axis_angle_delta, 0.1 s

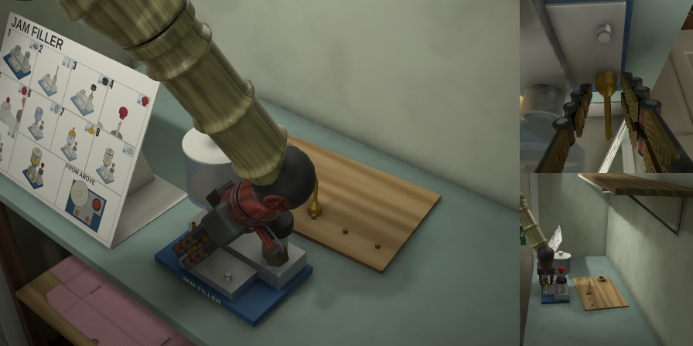R 620 4 68, -17 58 -80, -96 -28 0, 36. Camera 282 -686 810, 44 66 -62, 83 -55 0

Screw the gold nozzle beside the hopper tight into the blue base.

position: -0.1 0.1 0.1; rotation: -0.02 -0.20 0.98 2.2
